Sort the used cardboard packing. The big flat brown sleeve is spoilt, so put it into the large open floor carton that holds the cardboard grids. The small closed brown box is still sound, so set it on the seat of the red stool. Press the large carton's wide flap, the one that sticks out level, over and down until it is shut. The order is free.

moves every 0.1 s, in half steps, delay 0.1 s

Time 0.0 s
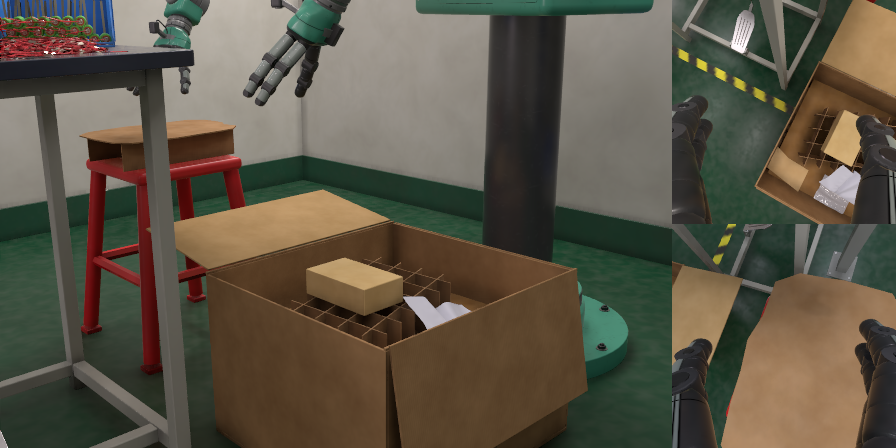C516 R396543713475583449412502547126t500425646i512574647m488574647e452436753 L475530557451586515541507591126t500575645i512426647m488426647e542419565

hold
R525502489500494500500 L509514506494500492500
R562502473502482500500 L519530515484500482500
R589502461502474500500 L530546521477500476500
R594500456502470499500 L537556525475500476500
R594500456502470499500 L548566532477502476500
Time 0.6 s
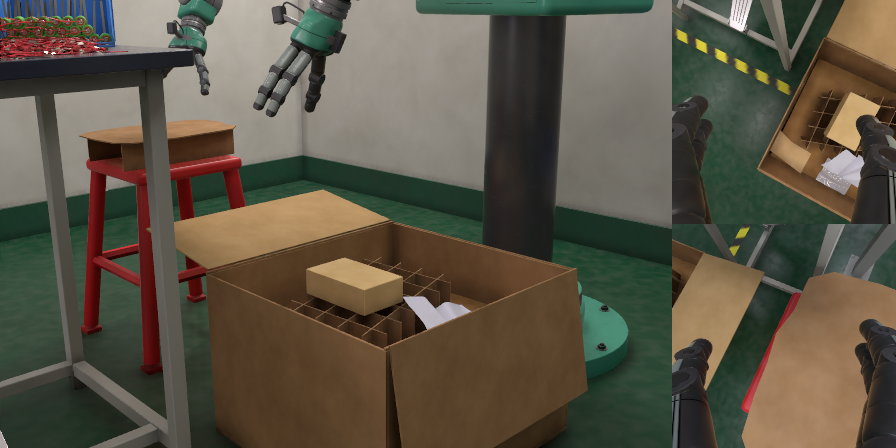C516 R409544708481583447407501536126t500425646i512574647m488574647e455433753 L480537560462592505542512590126t500575645i512426647m488426647e536418568

R594500458504470499500 L554574533476504480500
R596502459504470499500 L558582534477506482500
R594500456502470499500 L558584534477508486500
R594500456502470499500 L559586537479514491500
R594500458502470499500 L560586535484520496500
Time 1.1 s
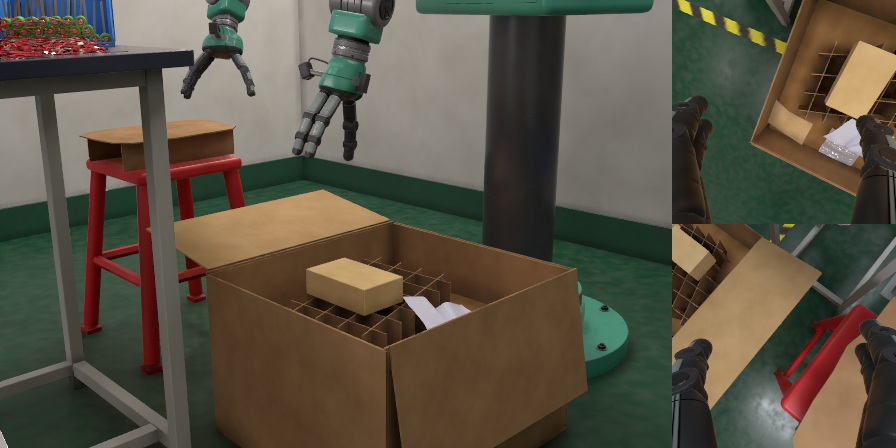C516 R435544697494584447401500511126t500425646i512574647m488574647e460428750 L494558569476596488549523584126t500575645i512426647m488426647e524427579

R596500459502470499500 L564588535495522503500
R598502457502470499500 L564586535504522509500
R594500456504470501500 L560584533509520512500
R594500458504470499500 L559584530514516511500e589598447
R585500460502472499500 L551572526518514510500e576584456
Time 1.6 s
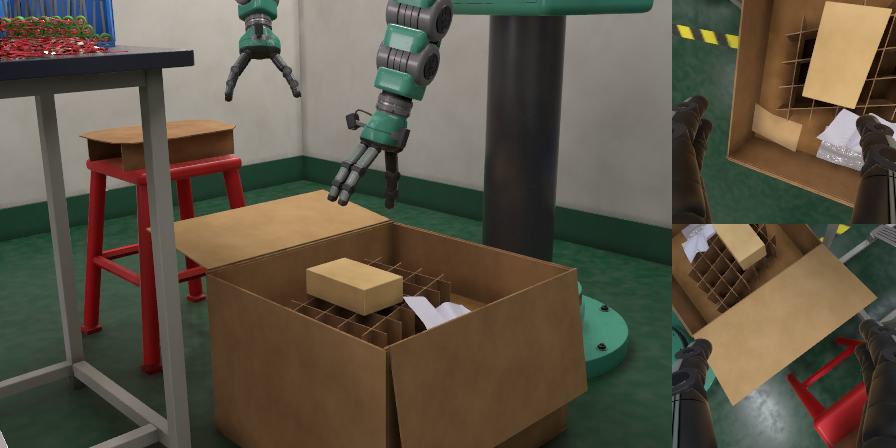C516 R460544686507586449401499485126t500425646i512574647m488574647e466426744 L510580578469595493563526573126t500575645i512426647m488426647e537450572

R576502464502474499500 L542558520520510511500e564566462
R569502469502478499500 L534544512518510510500e545552465
R548502480502486499500 L532540512521510509500e523550462
R518500492 L531540516524512510500e516554457
L525534514524510510500e515548460
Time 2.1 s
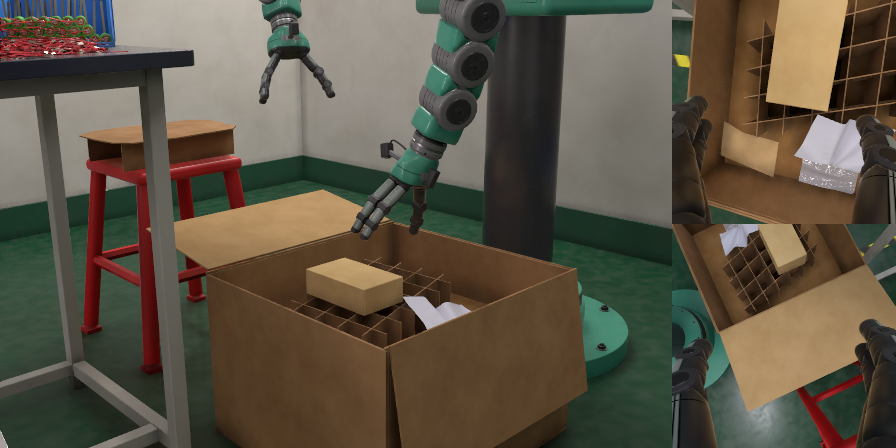C516 R477544679516587453405500468126t500425646i512574647m488574647e470425735 L520594583460591513567519571126t500575645i512426647m488426647e551468562

L514518510e513530478
L503504503e508508494
L500498502502500500500e502500499
L500500500
hold
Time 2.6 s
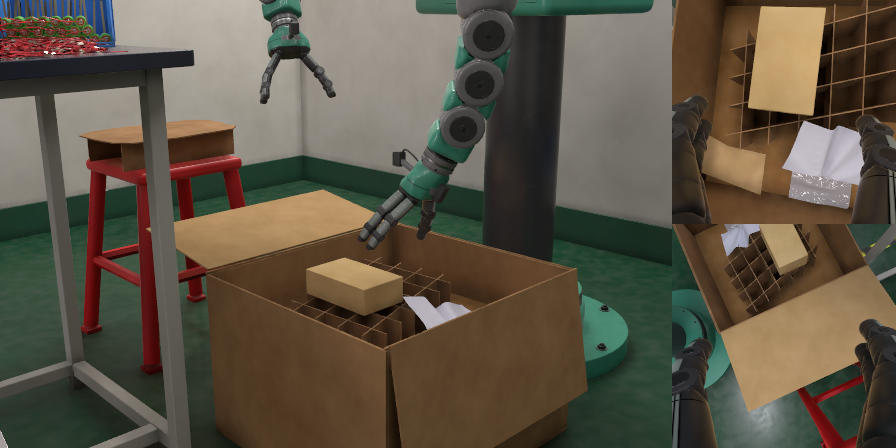C516 R477544679516587453405500468126t500425646i512574647m488574647e470425734 L522598585458588523569515570126t500575645i512426647m488426647e553474557

hold
L486530509
L472562516
L464580522
L465576518
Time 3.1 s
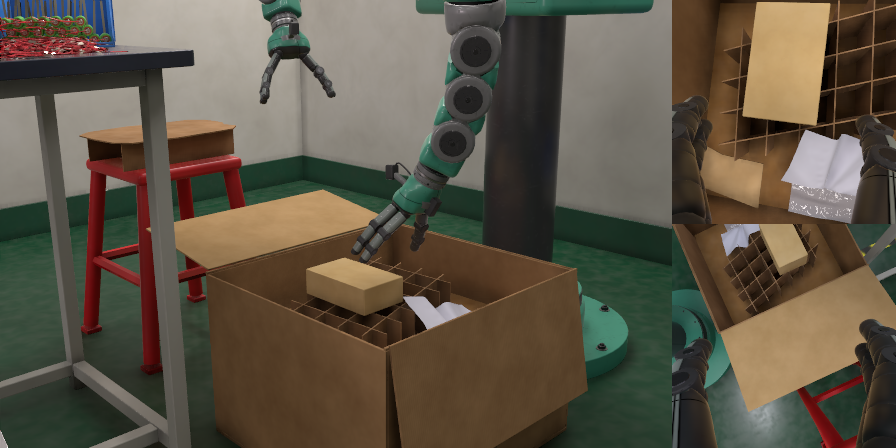C516 R477544679516587453405500468126t500425646i512574647m488574647e470425734 L519606587458588524570514570126t500575645i512426647m488426647e548480559

L469564517
L476556515
L477546511
L483540512
L490526506
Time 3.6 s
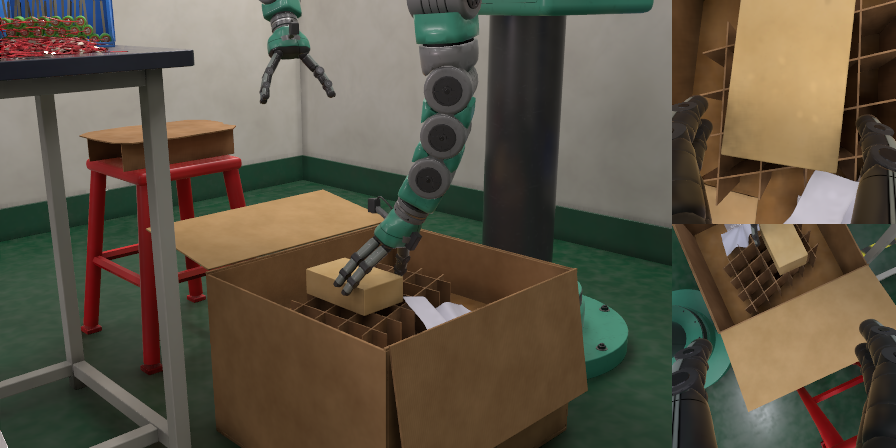C516 R477544679516587453405500468126t500425646i512574647m488574647e470425734 L511621591458588524570514570126t500575645i512426647m488426647e539496567

hold
hold
Lt500497500i500503500m500503500
Lt500492500i500508500m500508500
Lt500488500i500512500m500512500
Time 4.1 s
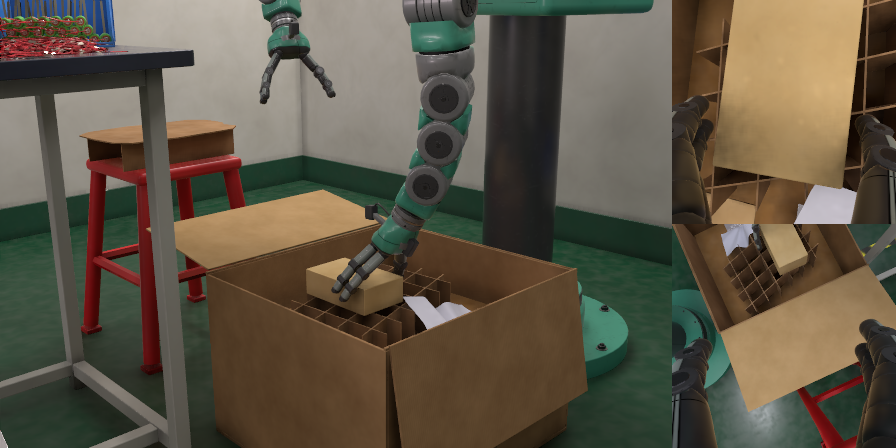C516 R477544679516587453405500468126t500425646i512574647m488574647e470425734 L511623592458588523569515570126t500573646i512428647m488428647e538499569

Lt500489500i500511500m500511500
Lt500492500i500511500m500511500
Lt500494500i500511500m500511500
Lt500495500i500511500m500511500
Lt500502500i500499500m500499500
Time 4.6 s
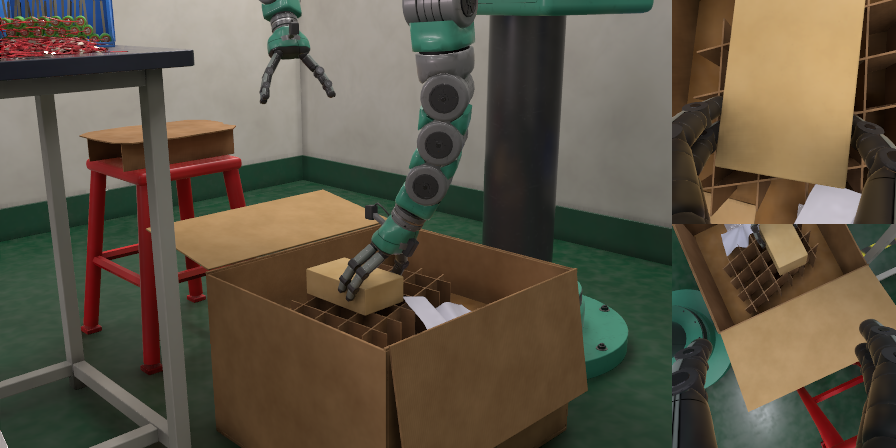C516 R477544679516587453405500468126t500425646i512574647m488574647e470425734 L510623591458588523569515570098t500560646i512445647m488445647e538499569

Lt500498501i500501500m500501500
Lt500492502i500504501m500504501
Lt500489502i500510501m500509501
Lm500509501
Lt500486501i500513500m500513500
hold
Lt500485501i500512500
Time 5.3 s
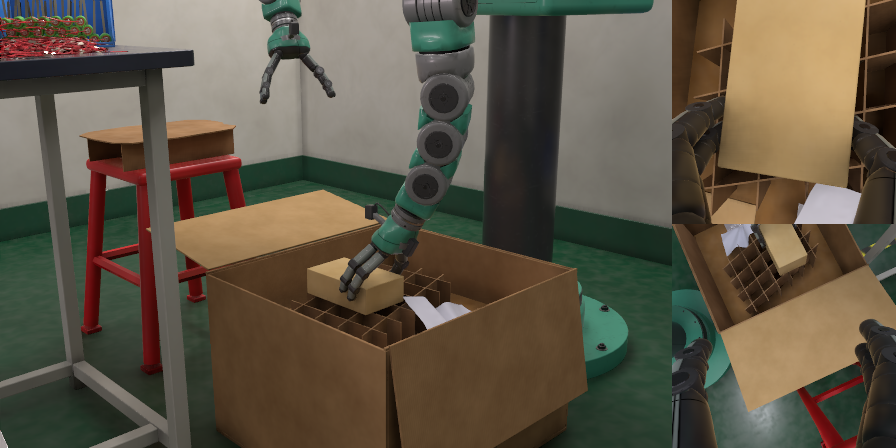C516 R477544679516587453405500468126t500425646i512574647m488574647e470425734 L510623591458588523569515570095t500560646i512447647m488448647e537499569

L500496500t500485500
L500472500
L498442500
L498416500
L501404504
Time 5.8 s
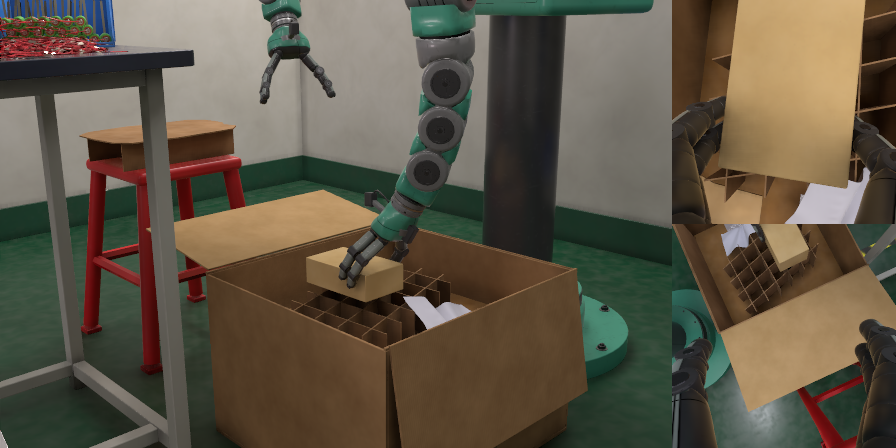C516 R477544679516587453405500468126t500425646i512574647m488574647e470425734 L510615591458588522569516571094t500559646i512448647m488448647e537493568

L497400505
L496404518502504499500
L488416534502508500500
L481428553502512500500e487432520
L473442570502514499500e471446536
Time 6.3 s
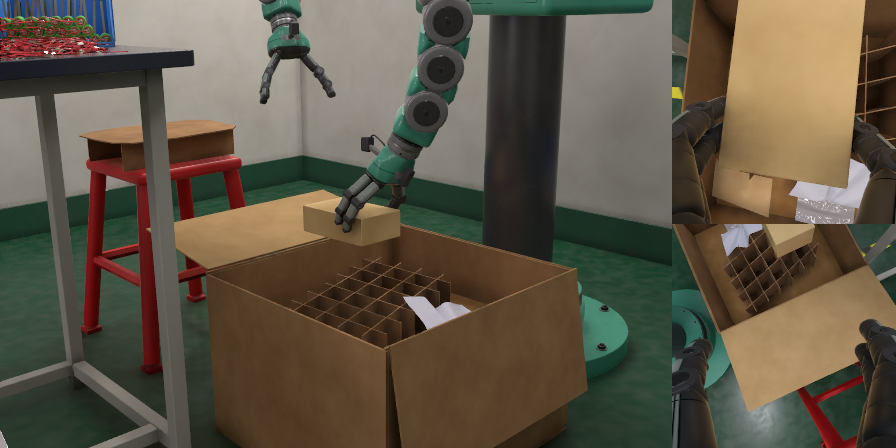C516 R477544679516587453405500468126t500425646i512574647m488574647e470425734 L508591596458588523571516568094t500559646i512448647m488448647e538469566

L468450583502518499500
L468456591502520500500
L465458595502520500500
L463458594502518500500
L465458595502518500500
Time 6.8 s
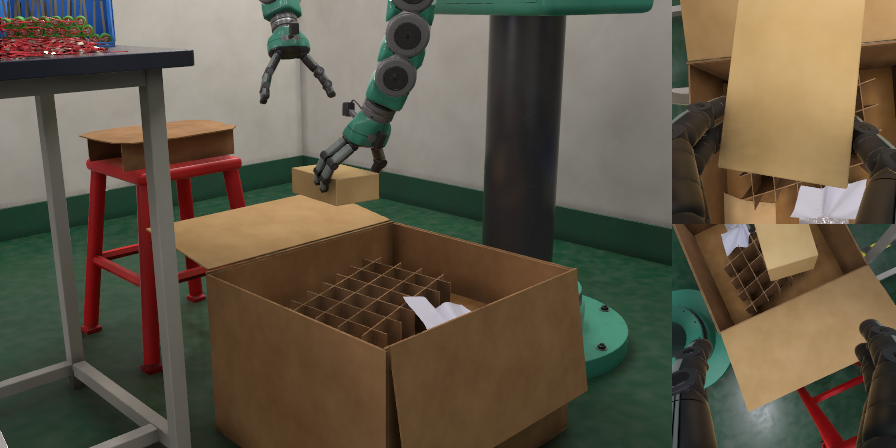C516 R477544679516587453405500468126t500425646i512574647m488574647e470425734 L500578618462588529581516557094t500559646i512448647m488448647e527457580

L467460595502520500500
L466460593502520500500
L462458590502518500500
L466460584502516500500
L479474555502512500500
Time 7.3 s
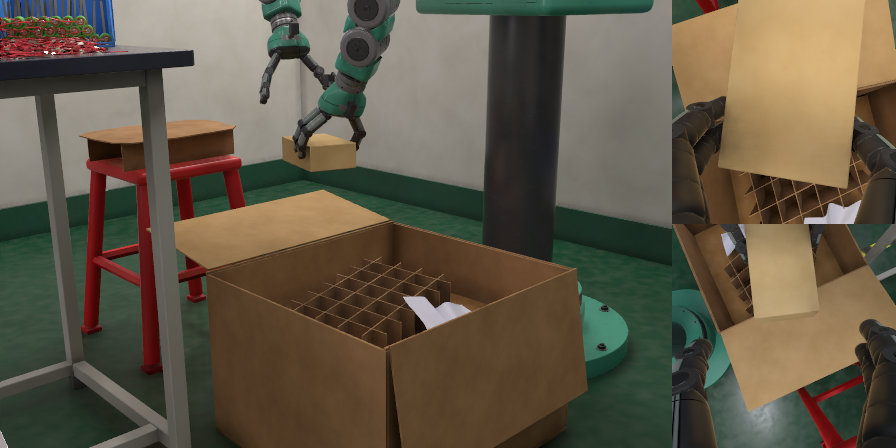C516 R477544679516587453405500468126t500425646i512574647m488574647e470425734 L490567642468588535589516543094t500559646i512448647m488448647e513445601

L493490523
hold
hold
R506534483 L499500498
R513566464
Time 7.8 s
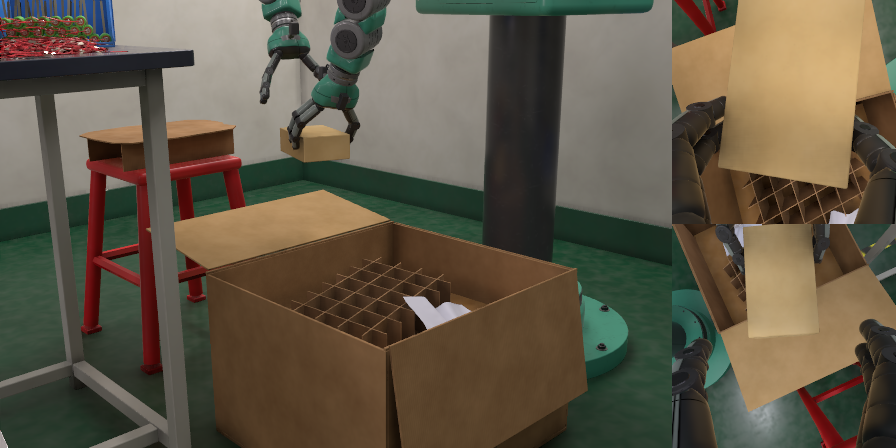C516 R477545679516587453405500468126t500425646i512574647m488574647e470425734 L489565647469588537591515540094t500559646i512448647m488448647e510442607

R516582457
R514574458
R514566466500500502500
R511554472
R508532483
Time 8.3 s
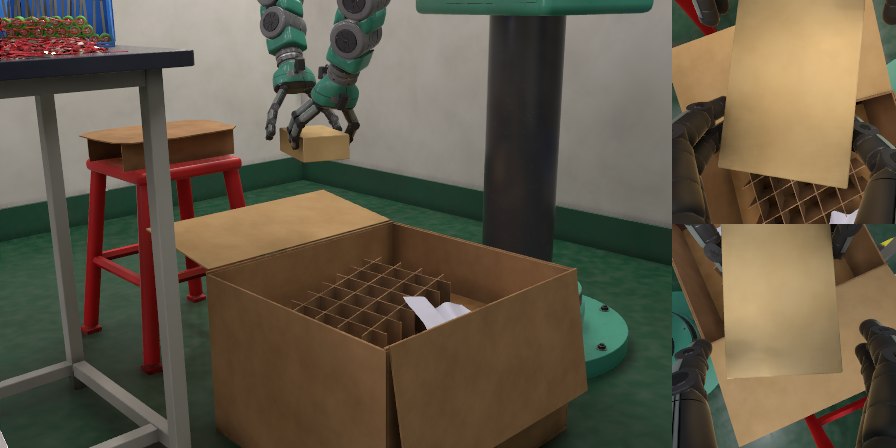C516 R480563669517587453406501467126t500425646i512574647m488574647e471442723 L488565646469588537591516540094t500559646i512448647m488448647e510442607

hold
R500502500
Rt500503500i500497500m500497500
Rt500508500i500492500m500492500
Rt500512500i500488500m500488500
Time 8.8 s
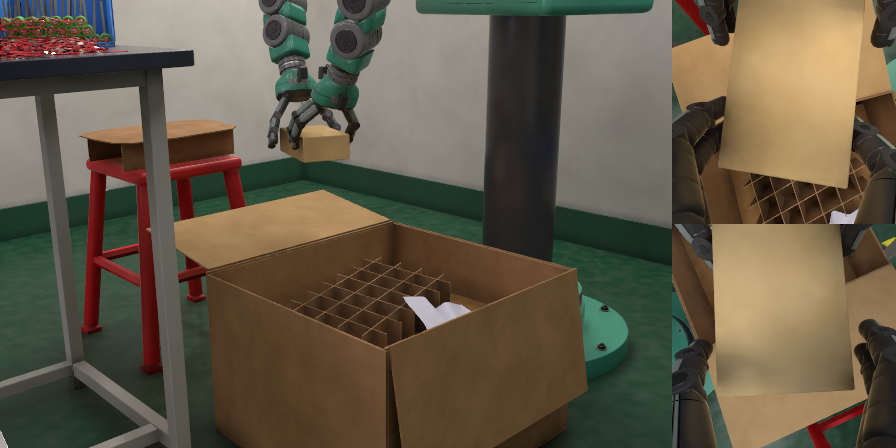C516 R481566667516587453405500467126t500427646i512572647m488572647e473446721 L489565646469588537591516540094t500559646i512448647m488448647e510442607

Rt500511500i500489500m500489500
Rt500508500i500489500m500489500
Rt500506500i500489500m500489500
Rt500505500i500489500m500489500
Rt500506500i500491500m500497500
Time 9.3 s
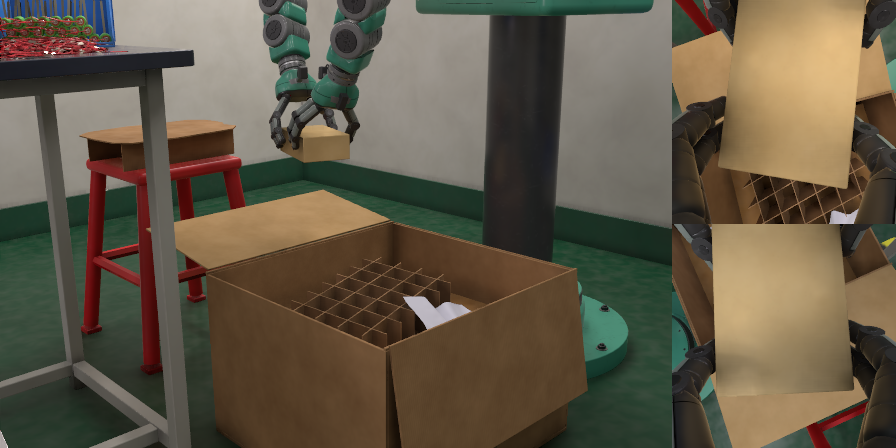C516 R481566667516587453405500467096t500441646i512554647m488555647e473446721 L489565646469588537591515540094t500560646i512448647m488448647e510442607

Rt500498500i500499500m500499500
Rt500504501i500497500m500496500
Rt500509502i500492501m500491501
Rt500512502i500491501
Rt500515500i500486500m500486500
hold
Rt500513500
L500500500
hold
Lt500489501i500507500m500507500
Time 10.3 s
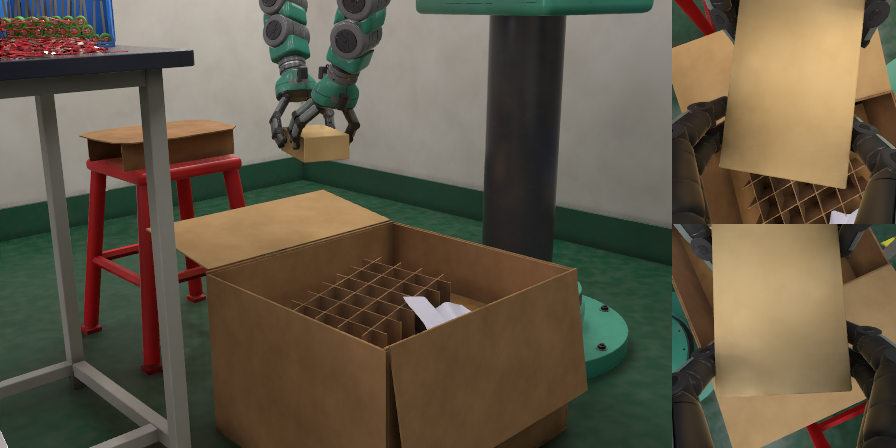C516 R481566667516587453405500467091t500443646i512552647m488552647e473446721 L489565646469588537591515540092t500559645i512449647m488449647e510442607

Lt500497501i500502500m500502500
Lt500501500i500499500m500499500
Lt500501500i500498500m500498500
Lt500502500i500498500m500498500
Lt500502500i500497500m500497500
Lt500505500i500493500m500493500
Lt500508500i500488500m500488500
Lt500508500i500487500m500487500
Lt500504500
hold
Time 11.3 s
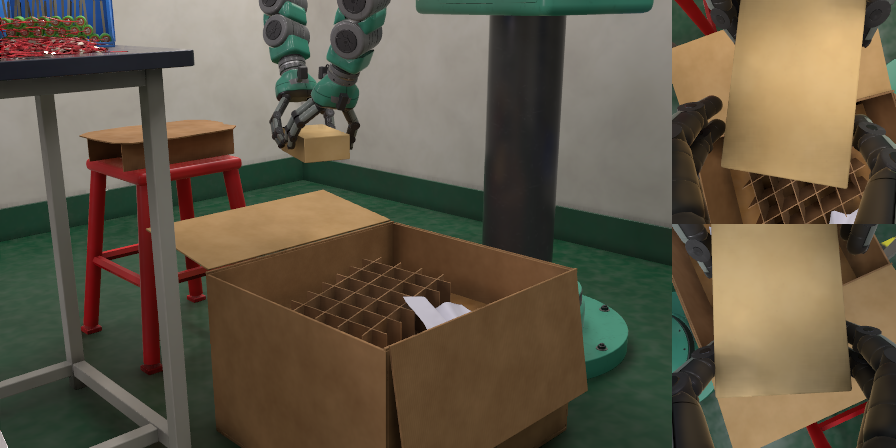C516 R481566667516587453405500467092t500443646i512552647m488552647e473446721 L489565646469588537591515540116t500569645i512436647m488436647e510442607

Lm500498500
hold
hold
R497498505 L502494499
R486496540 L512462484
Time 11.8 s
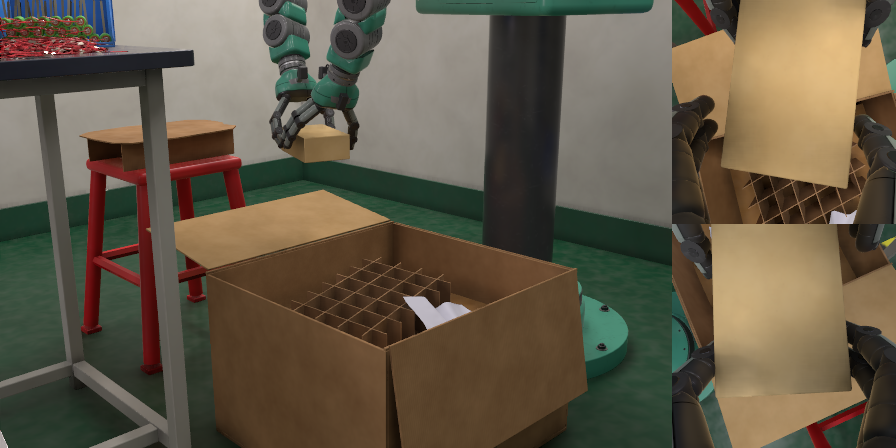C516 R481566667516587453406500467092t500443646i512552647m488552647e473446721 L489565646469588537591515540122t500570645i512431647m488431647e510442607

R474490576 L519432474500502502500t500497500i500502500m500502500
R470474592 L503436486498506508500t500496501i500501500
R473458590 L483462510499514514500t500493502i500504501m500504501
R475454591500504498500 L458488531498520524500t500496500i500503500m500503500
R474458593500510498500 L440504544497522530500i500504499m500504499
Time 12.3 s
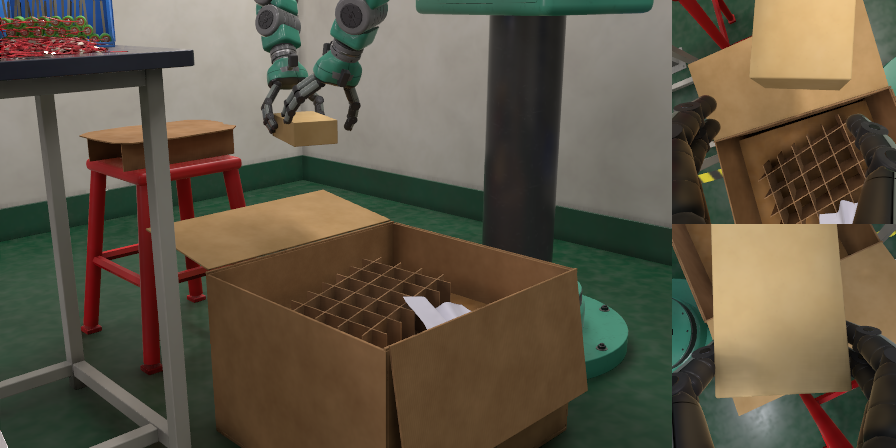C516 R475560687515587453405499468092t500443646i512552647m488552647e468442739 L488553645464586537591523534114t500565647i512434647m488434647e515432605

R481472598500520498500 L435514548497524532500i500503499m500503499
R490486602500528498500 L433516550497524532500t500496499i500505499m500505499
R494496605499534498500 L435516550497522532500t500492500i500505500m500505500
R491498607500536498500 L433514550496522534500t500490500i500507500m500507500
R493498607500536498500 L431514548496522534500t500492500i500506500m500506500
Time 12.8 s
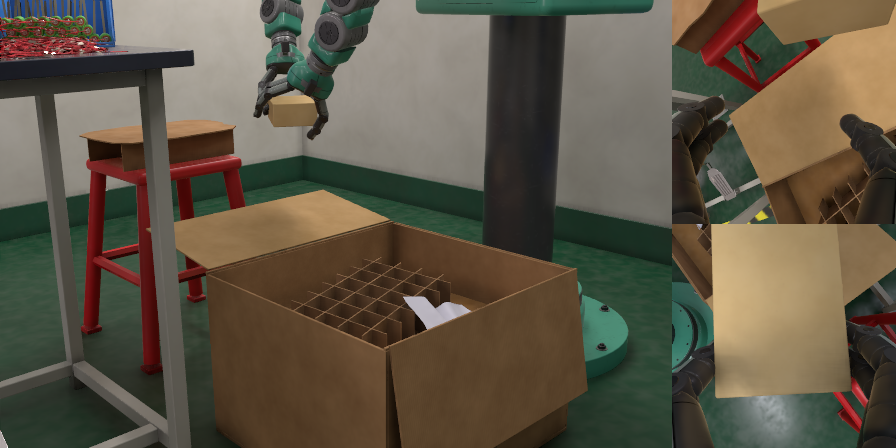C516 R470555713504586450400499491092t500443646i512552647m488552647e471437769 L470556657451575544586549513100t500558646i512441646m488441646e505440619

R494498605500536498500 L433516548496524534500t500494500i500507500m500508500
R491500609500536500500 L435516550496524534500t500495500i500506500
R491500607500536500500 L431514549496522534500t500495500i500508500m500508500
R492500605500536498500 L432514552496522534500t500494500
R492500603500536498500 L433516550494522534500t500494500i500507500m500508500
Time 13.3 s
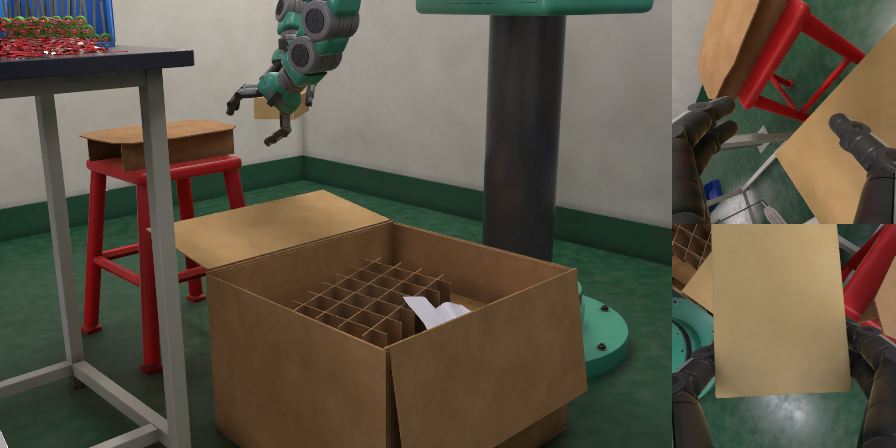C516 R467555741488586451403499524092t500443646i512552647m488552647e484439801 L452560670441562553570571494080t500549646i512451646m488451646e497452628

R494500605500536500500 L431514549494522534500t500493500i500506500
R493500607500536500500 L433516548497522532500t500494500i500508500m500507500
R491500607500536498500 L433514548496522534500t500494500i500505500m500505500
R491500607500536498500 L431514548496522534500t500492500i500507500m500507500
R492500605502536500500 L433516548496522534500t500496500
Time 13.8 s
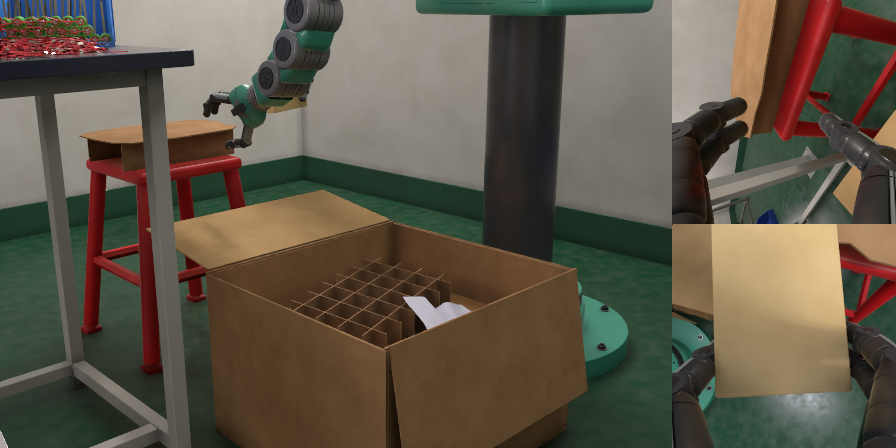C516 R465555769473586457416501554092t500443646i512552647m488552647e499440823 L433563683438547563544587478062t500540646i512460646m488460646e492467633

R492500605502536500500 L436514545497520532500t500495500i500505500m500505500
R492498603500538500500 L459508527497512520500i500505500m500505500
R494498597500534500500 L485504511500504508500i500501500m500501500
R495500565500522500500 Lt500493499i500505500m500505500
L500500498t500498500i500501500m500501500
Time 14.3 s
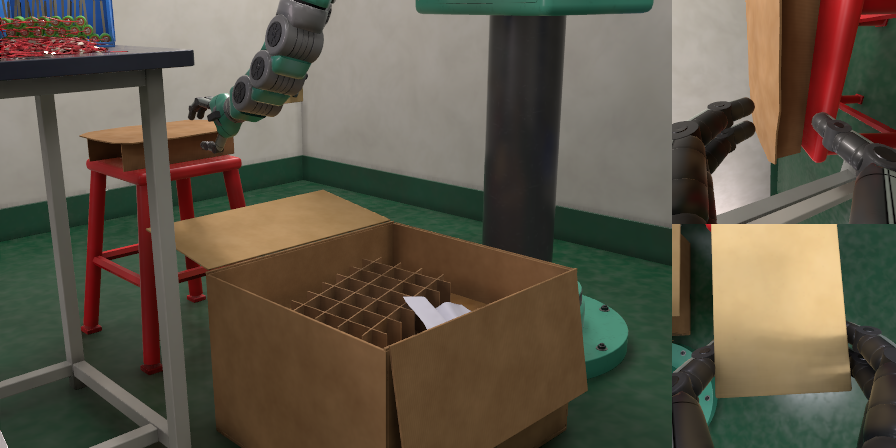C516 R462555795462587468436501577092t500443646i512552647m488552647e513439836 L423565691440538570525593472050t500534646i512466646m488466646e489481633

R500500502502502500500 Lt500494499i500505500m500505500
Lt500502500i500501500m500501500
L497502503t500500501i500502500m500502500
L483510521t500501500i500501500m500502500
L468518542t500498500i500503500
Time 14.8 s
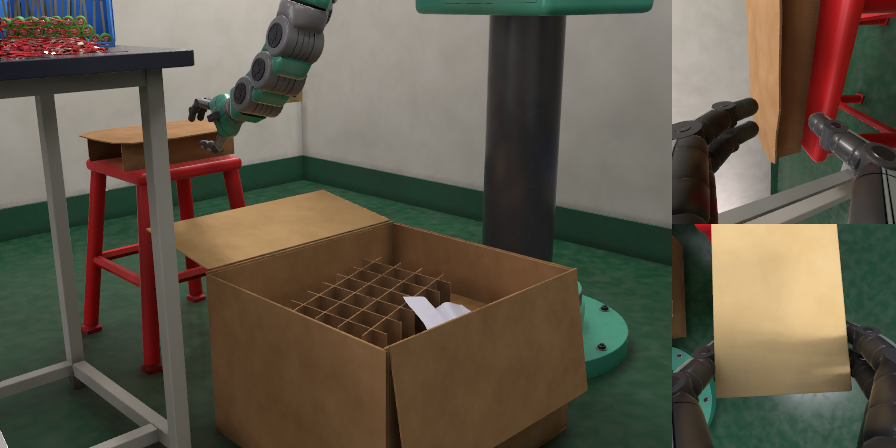C516 R462555796461587469438500578092t500443646i512552647m488552647e514439837 L422566691439537570525593472044t500531646i512470646m488469646e489481633

L459522550t500497499i500502500
L464522549t500491498i500506499m500506499
L468514542t500499500i500501500m500501500
L473510535t500494499i500505499m500505499
L475506529t500501501i500501500m500501500e494516534
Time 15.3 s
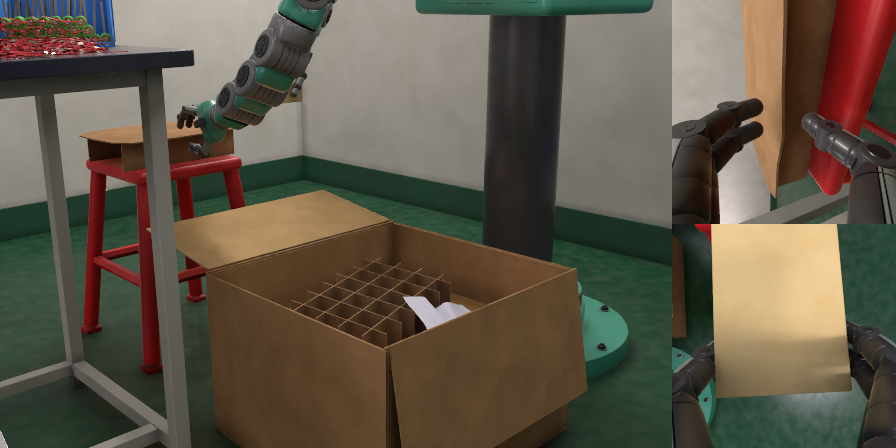C516 R462555796461587469438500578092t500443646i512552647m488552647e514439837 L413570703440537570525593472035t500525645i512474646m488474646e488490641

L479506528t500497500i500502500m500502500e491510537
L488504518t500502501i500500501m500500501
R500500502 L494502507
hold
R500500500 L500498500t500498500i500503500m500502500
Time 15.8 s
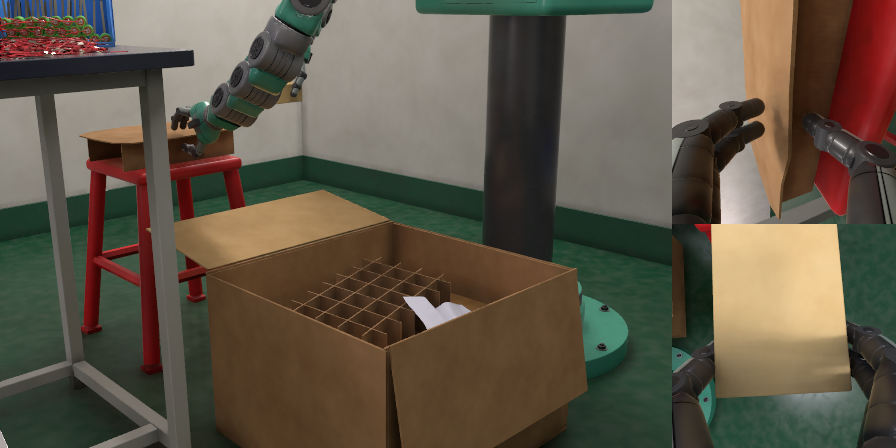C516 R462555796461587469438500578092t500443646i512552647m488552647e514439837 L409571707439537570525593472033t500525645i512475647m488475647e486493647

Lt500495500i500505500m500505500
R500500500 L500500500i500505500m500505500
Lt500496500i500505500m500505500
Lt500496500i500505500m500505500
Lt500496500i500505500m500505500
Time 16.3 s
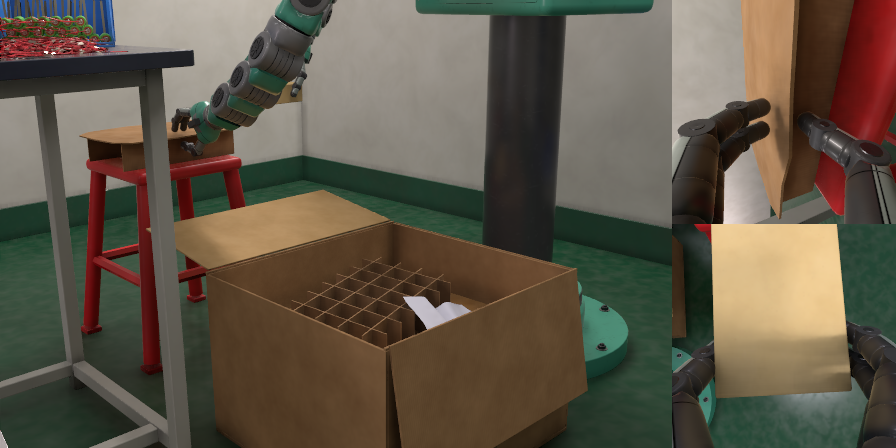C516 R462555796461587469438500578092t500443646i512552647m488552647e514439837 L409571707439537570525593472022t500520645i512481647m488480647e486493647

Lt500496500i500505500m500505500
Lt500496500i500505500m500505500
Lt500496500i500505500m500505500
Lt500496500i500505500m500505500
Lt500496500i500505500m500505500
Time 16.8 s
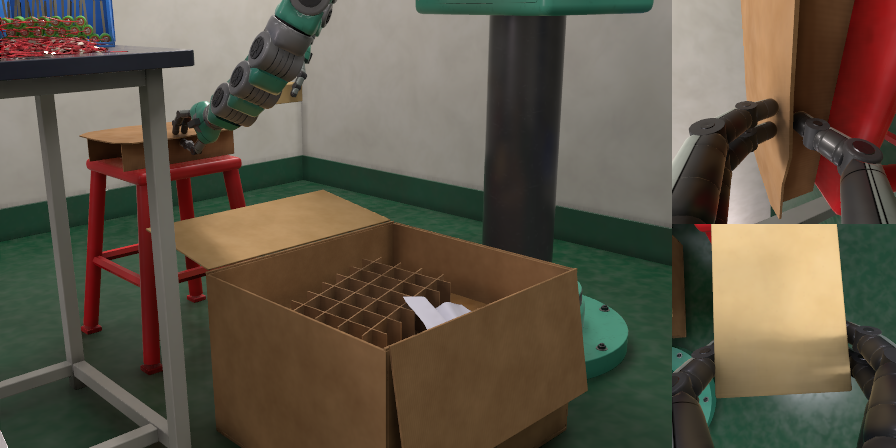C516 R462555796461587469438500578092t500443646i512552647m488552647e514439837 L409571707439537570525593472009t500514645i512488647m488487647e486493647

Lt500496501i500501500m500503500
Lt500496500m500500499
Lt500495500m500500499
Lt500497499i500504499m500504499
Lt500488494i500513495m500513496
Lt500479487i500521490m500521491
Lt500474483i500524488m500524488
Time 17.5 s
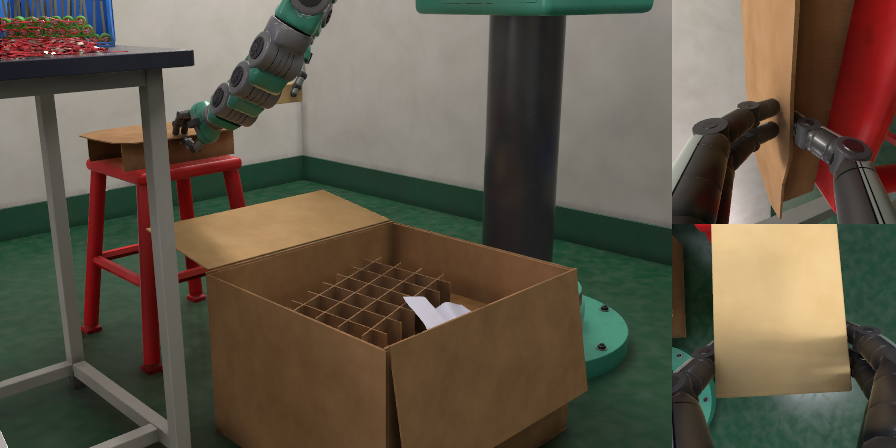C516 R462555796461587469438500578092t500443646i512552647m488552647e514439837 L409571707439537570525593472000t500507645i512490647m488490647e486493647

hold
L500496500
L500474498
L503446497
L511424488497500497500
L517408479
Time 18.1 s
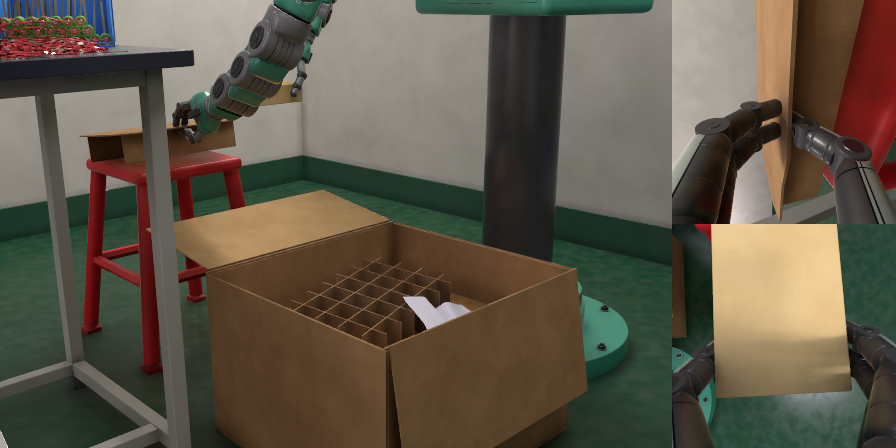C516 R462555796461587469438500578092t500443646i512552647m488552647e514439837 L410564707439537570524593472000t500506644i512491646m488492646e485487647

L523404473497502495500
L523398473497502495500
L523394471495502495500t500477486m500523488
L525400473
L517436481t500480488i500524487m500524487
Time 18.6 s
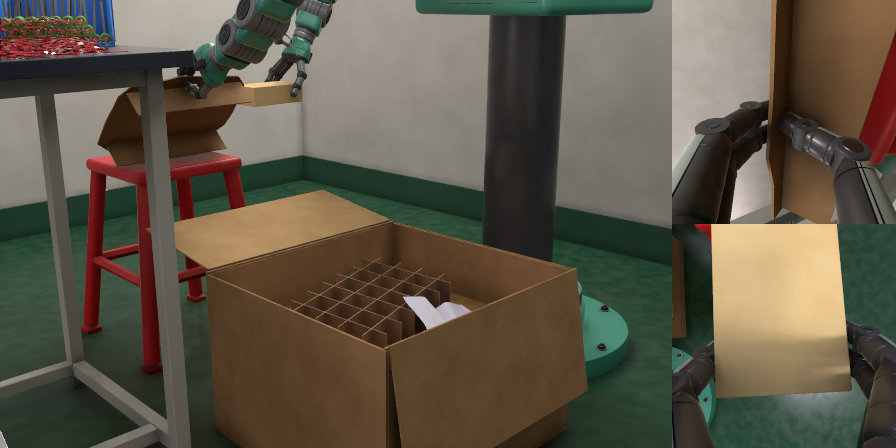C516 R462555796461587469438500578092t500443646i512552647m488552647e514439837 L416538699439541568527591469000t500504642i512491647m488491647e486456646

L504472491499502498500
hold
hold
L500500500
hold
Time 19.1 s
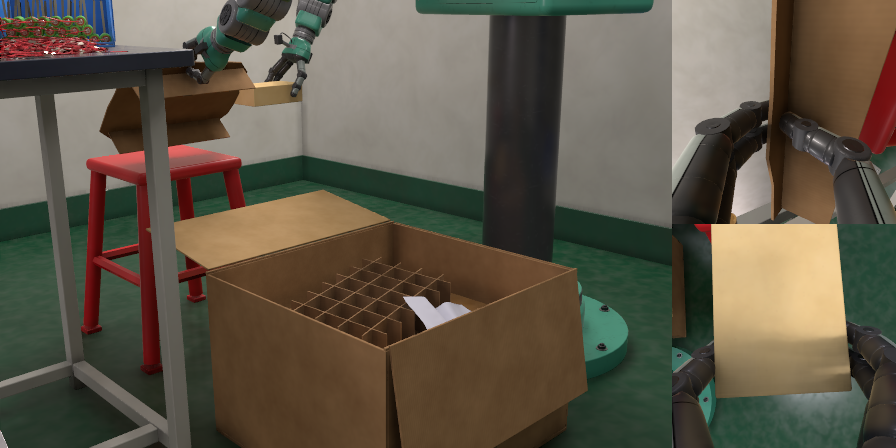C516 R462555796461587469438500578092t500443646i512552647m488552647e514439837 L417532698440543568528590468000t500504642i512491647m488491647e487446645

L510500492502494500500
L529502474502478500500t500480489m500525486
L546506460500466500500
L553508457500462500500
L553508457500462500500
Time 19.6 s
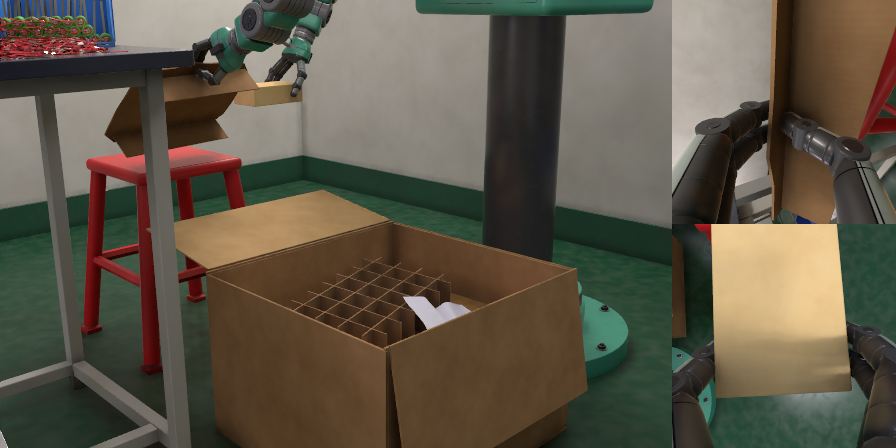C516 R462555796461587469438500578092t500443646i512552647m488552647e514439837 L424533691429542557533591474000t500504643i512491647m488491647e491443647

L552508455500460500500
L552506455500460500500e529500515
L554510455500460500500e530506513
L551508457500460500500
L552510455498460500500t500481489i500525486
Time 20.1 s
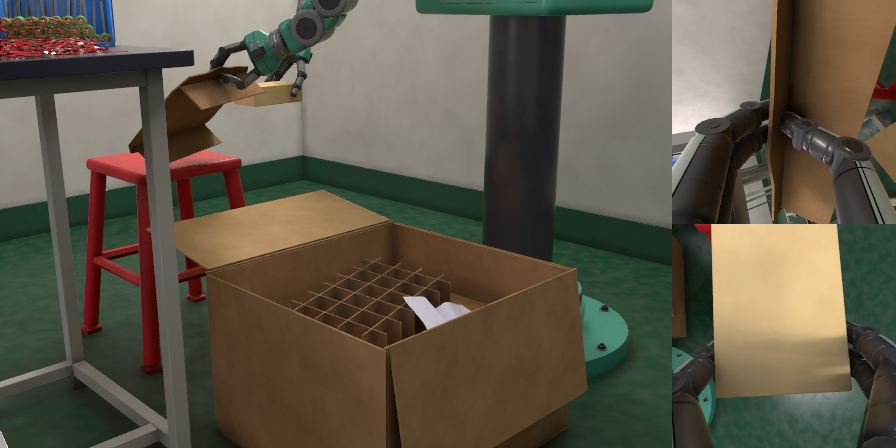C516 R462555796461587469438500578092t500443646i512552647m488552647e514439837 L438535679414542529540591487000t500504643i512491647m488491647e499442651

L552510455498460500500
L552510455500460500500
L549508456500460502500
L552508455500458502500t500481490m500526485
L549508456500458502500
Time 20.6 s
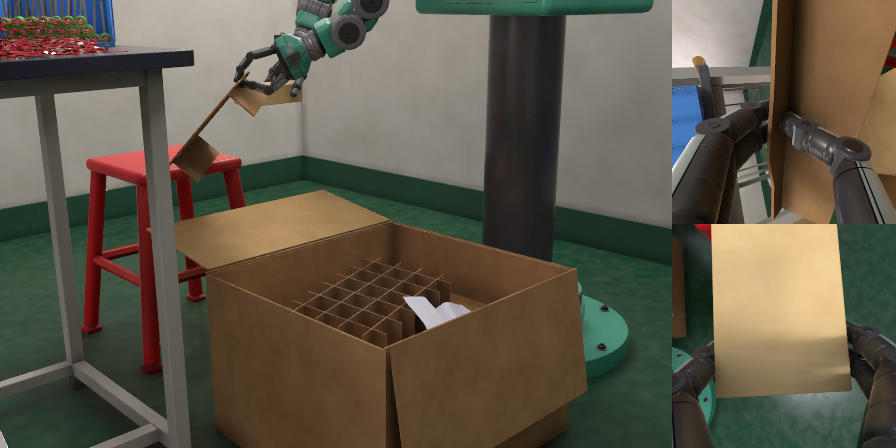C516 R462555796461587469438500578092t500443646i512552647m488552647e514439837 L451537667410543498543590501000t500504643i512491647m488491647e505445656

L551508457500460502500
L553510457500460500500
L553512457500458500500
L551512457498458500500
L551512457498460500500
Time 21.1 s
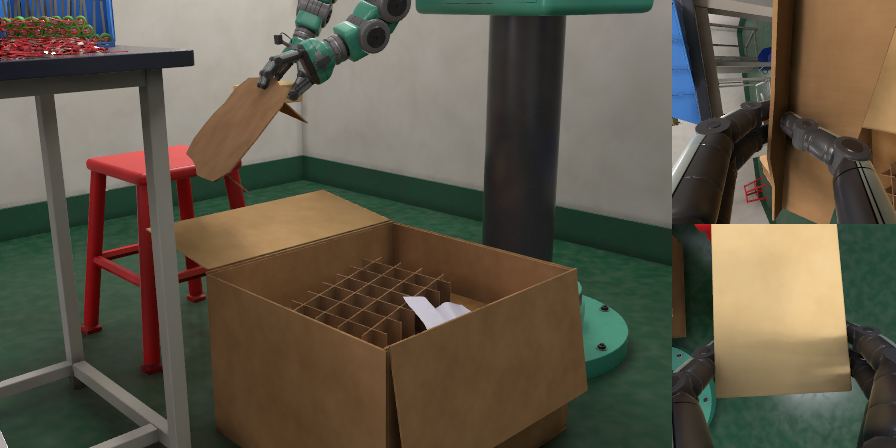C516 R462555796461587469438500578092t500443646i512552647m488552647e514439837 L465539655416543466539590517000t500504643i512491647m488491647e511450657

L551512457500460502500e520518521
L553512457500458502500e511510542
L553514459500458500500e506504553
L553514459500460500500e502502554
R487502487 L551514459498460500500e500502553
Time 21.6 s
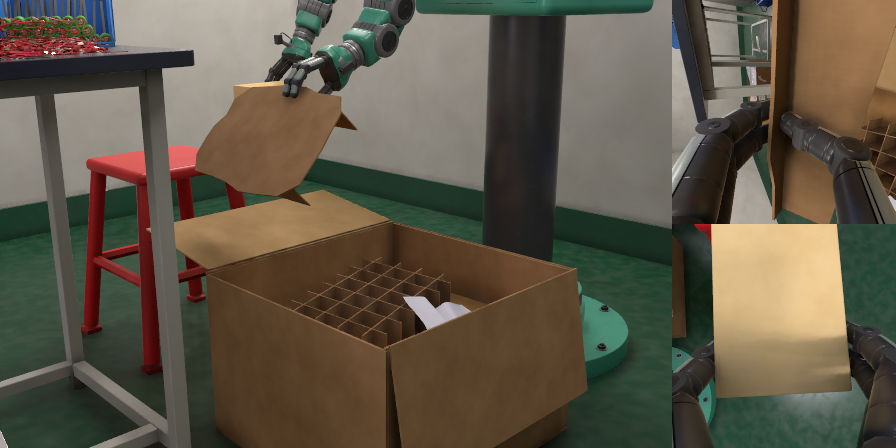C516 R462555796461587469438500578092t500443646i512552647m488552647e514439837 L479543643433543439531590530000t500504643i512491647m488491647e515454664

R457508457 L551514459498458500500t500482490m500526484e496500552
R432512433 L553514459500458500500e494500552
R424512422 L553514459500458500500e489502547
R422512420 L550516460500458500500e486504542
R423512424 L550516460500460500500e483506537
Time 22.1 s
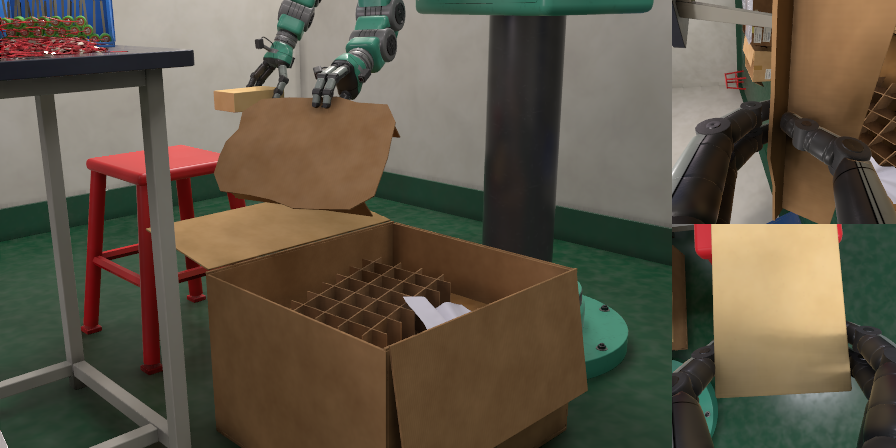C516 R448557782462587468437501578092t500443646i512552647m488552647e502441825 L493546632459543420519590538000t500504643i512491647m488491647e513455676

R424512422 L550516460502460500500e484506523
R424512421 L552516463502460500500e489508504
R424514422 L550518462502460499500e486510499
R426514423e429510393 L548516460500460498500e485512492
R425514425e424508394 L553520459500460500500t500483491i500525485m500527484e485514484
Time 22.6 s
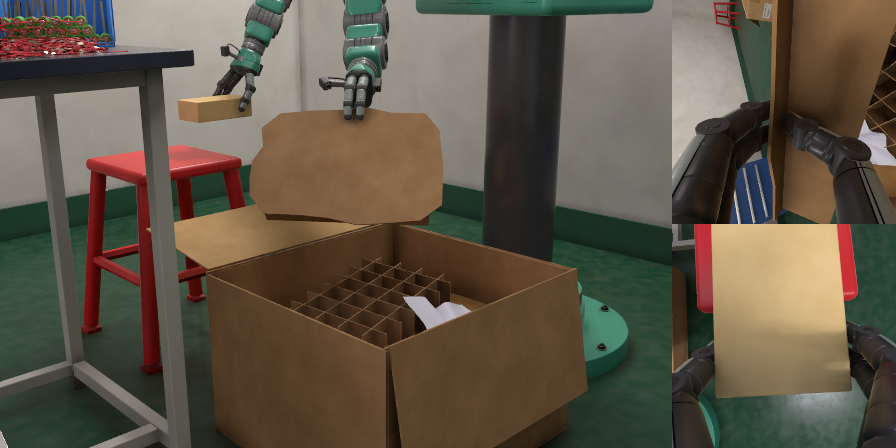C516 R428560763462587468437501578092t500443646i512552647m488552647e482443799 L507551621490544411504590543000t500504643i512491647m488491647e510457680

R424512422e429508393 L553518459502460500500e482516479
R421512424 L551518459502460500500e482514471
R423512424 L550518462502460500500e485514466
R426516429 L550520460502462500500e482516461
R440528441 L551518459500462500500e482518455
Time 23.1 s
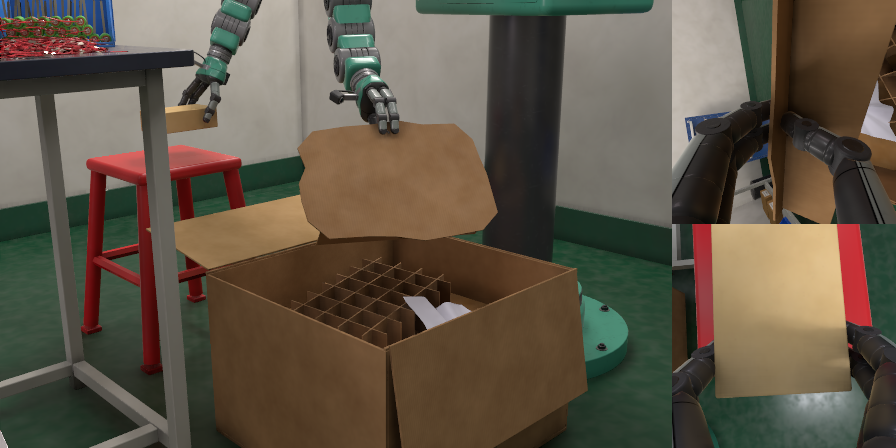C516 R408564743462587469437501578092t500443646i512552647m488552647e462445771 L521556611522545413488589543000t500505643i512491647m488492647e506461674

R460546460 L555518458500462498500
R478556480 L553518459502462500500
R496564493 L551520459502460500500e486516437
R500552500 L551520459502460500500e483520432
R501536502 L543516467500468500500
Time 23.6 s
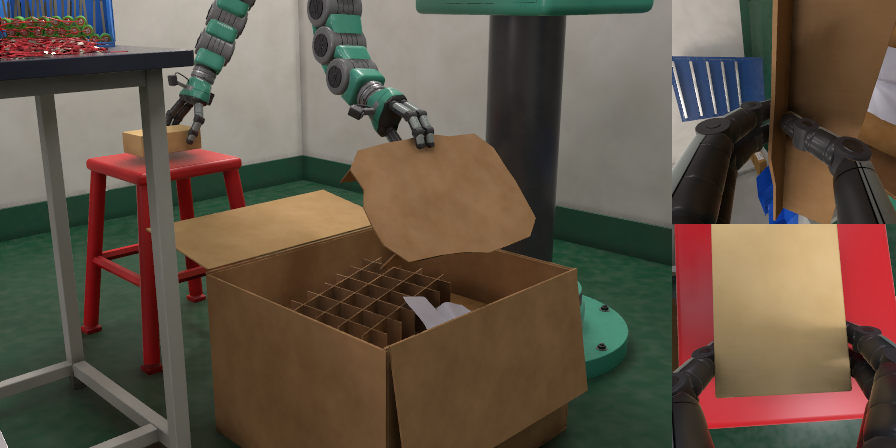C516 R401576735462587469437501578092t500443646i512552647m488552647e456458755 L536561600551545427474589537000t500505643i512491647m488492647e502466660

R502518500 L523508483500484500500
hold
Lt500484492m500527483
hold
hold
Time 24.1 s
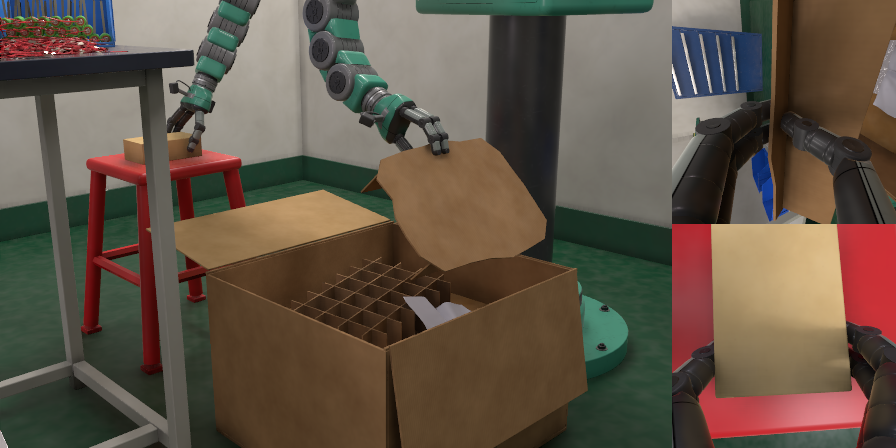C516 R401580735461587469438500578092t500443646i512552647m488552647e457463753 L541563597559546433470589534000t500505643i512491647m488492647e501468653

Rt500510501i500491500m500491500 L507540489503500503500
Rt500504500i500496500m500496500 L515580481507500506500
Rt500499500i500501500m500501500 L520598478508500508500
Rt500499500i500501500m500501500 L519598480508502508500
Rt500499500i500502500m500502500 L517594479508502508500
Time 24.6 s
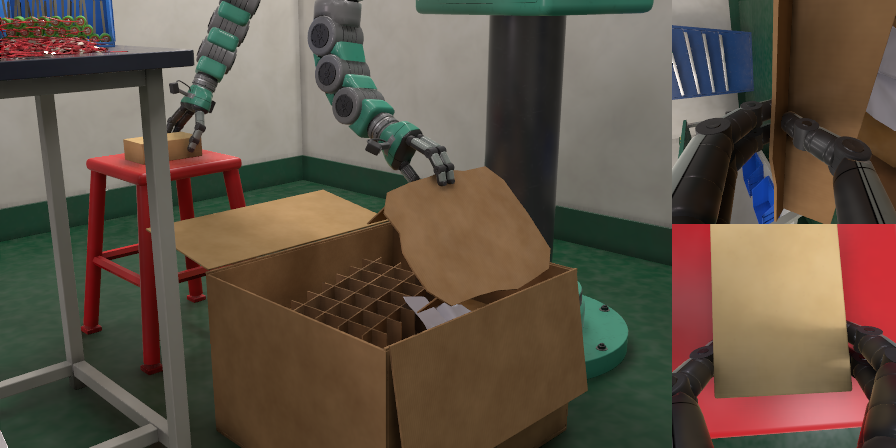C516 R401580735461587469438500578095t500441645i512553647m488553646e457463753 L543579594557550435467587537000t500505643i512491647m488492646e501480654

Rt500498500i500502500m500502500 L517584481506500508500
Rt500496500i500506500m500505500 L511568488505500505500
Rt500491500i500511500m500511500 L500548498
Rt500492500i500513500m500513500 L486534515507502506500e493514496
Rt500494500 L474530533512502511500
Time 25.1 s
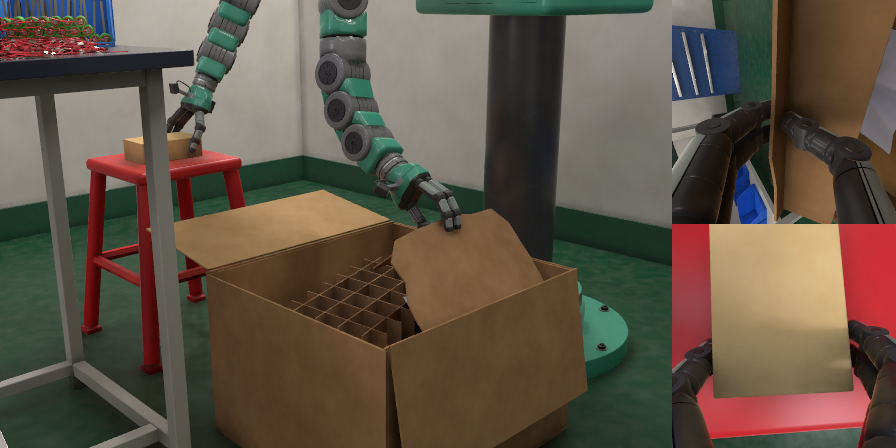C516 R401580735461587469438500578111t500434645i512562647m488562647e457463753 L546597591556554437464584540000t500505643i512491647m488492646e502498653

L466530541515500514500
L466532541516500512500
L469534538516500512500
R500500500 L469538536516500512500
L471542534515500514500
